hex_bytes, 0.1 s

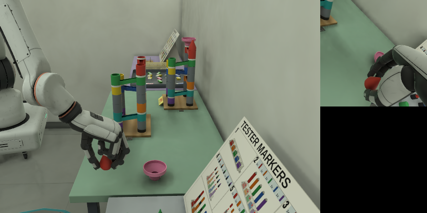R -167 477 699, 1 100 0, 96 0 29, 30, tips 22 40 177, 34 92 178, 8 90 178, -14 58 81, -31 59 73. Base. Camera 556, 0 38 92, 100 0 0

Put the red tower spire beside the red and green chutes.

88D85C7127FA7F8801E448008008008008008008008008008008008007FA80C7FA800800800
